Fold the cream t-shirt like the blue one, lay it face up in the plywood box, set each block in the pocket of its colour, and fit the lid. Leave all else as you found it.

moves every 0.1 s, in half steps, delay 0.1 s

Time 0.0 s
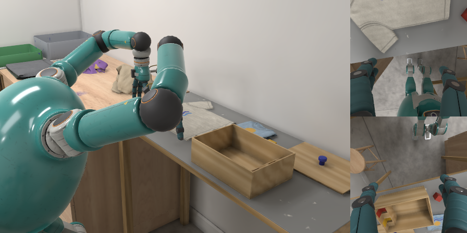C523 R498619513500600500459500591126t500425646i512574647m488574647e494577439 L470634599500600499541500409126t500575645i512426647m488426647e423587656

hold
R500496500 L500496500
R500484500e508502503 L500484500e507504500
R498470499501500498500e514496505 L500470500501500498500e510500500
R500460500e511482506 L500458500e507486498
R498450499500500497500e507474508 L498448499e504476495
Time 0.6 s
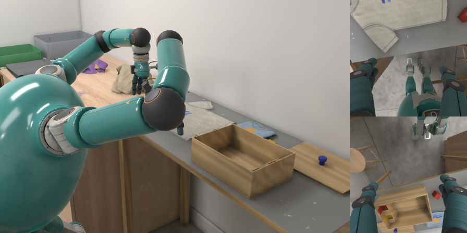C523 R498613513500600501459499591126t500425646i512574647m488574647e496575440 L470627599501600500541500409126t500575645i512426647m488426647e424586656

R498450499e507474508 L498450499e502474494
R498450499e504468505 L498452499501500498500e499468494
R500452500e498462503 L500452500e495462494
R500458500e496464502 L500458500e495464494
R498462499e496466499 L500464500e492466494
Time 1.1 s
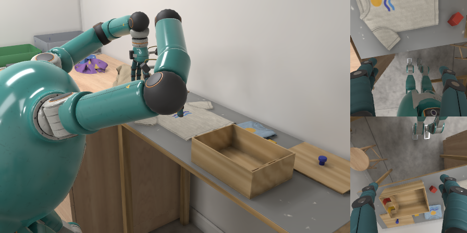C523 R498599513501600501459500591126t500425646i512574647m488574647e496566442 L470614599501600500541500409126t500575645i512426647m488426647e424576654

R498458499501500498500e493462500 L500458500e489460492
R498454499e490458500 L498454499501500498500e487456490
R500454500e489458502 L498454499e486456489
R500460500e489462502 L498460499e484460488
R500462500e488466503 L500462500e481460486
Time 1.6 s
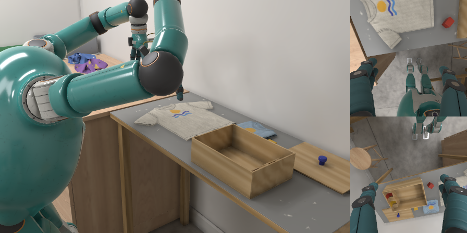C523 R497587513502600502459499591126t500425646i512574647m488574647e493555442 L469601598502600501541500409126t500575645i512426647m488426647e421565651

R500464500e485468504 L502464501e479460482
R503474502e484474505 L502476501499500502500e477466480
R505490504498500503500e487488508 L503492500498500503500e482480481
R506504502e499508512 L504506501498500503500e494502488
R506508502499500502500 L503510502
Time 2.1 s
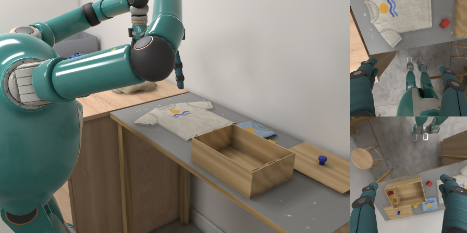C523 R498581513500600501459499591126t500425646i512574647m488574647e490550443 L470596599501600500541500409126t500575645i512426647m488426647e416557647

hold
hold
L498492499500500500500
E499501
E487515
